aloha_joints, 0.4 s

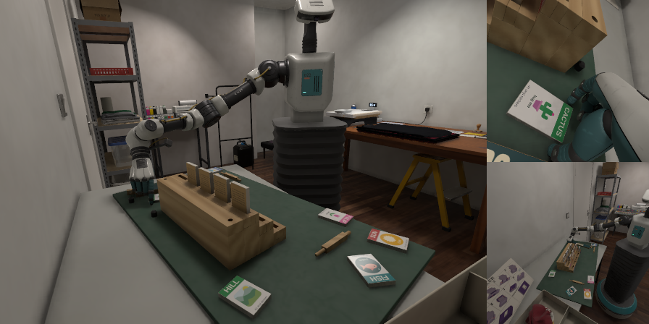R joints 22 57 54 83 -67 -60, 424 -623 26, 1 1 -100, 92 39 1, 43, tips 15 7 124, 15 86 125, 6 43 74, -10 40 66, -22 39 59. Torso joints 395. Base. Camera 1225 -245 387, -96 -6 -29, -5 100 -4
[0.381, 0.991, 0.934, 1.450, -1.178, -1.039, 0.45, 0.015, 0.007, 0.124, 0.015, 0.086, 0.125, 0.006, 0.043, 0.074, -0.010, 0.040, 0.066, -0.022, 0.039, 0.059, 0.395, 0.000, 0.000, 0.000]

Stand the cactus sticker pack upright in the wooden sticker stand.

[0.425, 0.978, 0.882, 1.437, -1.210, -1.061, 0.23, 0.015, 0.013, 0.124, 0.015, 0.077, 0.125, 0.006, 0.044, 0.074, -0.010, 0.040, 0.066, -0.021, 0.039, 0.059, 0.395, 0.000, 0.000, 0.000]
